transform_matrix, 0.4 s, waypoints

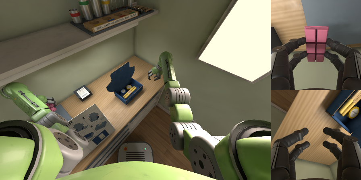R 682 -159 1032, 17 20 -96, 1 98 21, 32, tips 19 -24 146, 18 24 147, -18 24 147, -18 -24 146. L 400 668 1006, 8 7 -99, -65 76 0, 40, tips 18 28 146, 18 -28 146, -18 -28 147, -18 28 146. Base. Head 0 55. Camera 106 2 1659, 57 0 -82, 0 -100 0
right matrix: -0.986 0.014 0.167 0.682 0.048 0.978 0.204 -0.159 -0.161 0.209 -0.965 1.032; gripper: 0.032; thumb: 0.019 -0.024 0.146; index: 0.018 0.024 0.147; middle: -0.018 0.024 0.147; ring: -0.018 -0.024 0.146
left matrix: -0.755 -0.650 0.083 0.400 -0.646 0.760 0.073 0.668 -0.110 0.002 -0.994 1.006; gripper: 0.040; thumb: 0.018 0.028 0.146; index: 0.018 -0.028 0.146; middle: -0.018 -0.028 0.147; ring: -0.018 0.028 0.146
base: 0.000 0.000 0.000
head: 0.000 0.962

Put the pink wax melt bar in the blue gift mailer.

right matrix: -0.986 0.014 0.168 0.682 0.048 0.978 0.204 -0.159 -0.161 0.209 -0.964 1.032; thumb: 0.019 -0.024 0.147; ring: -0.018 -0.023 0.147
left matrix: -0.873 -0.481 0.077 0.464 -0.480 0.876 0.042 0.539 -0.088 -0.001 -0.996 1.050; gripper: 0.025; thumb: 0.018 0.018 0.143; index: 0.018 -0.013 0.143; middle: -0.018 -0.010 0.142; ring: -0.018 0.011 0.142
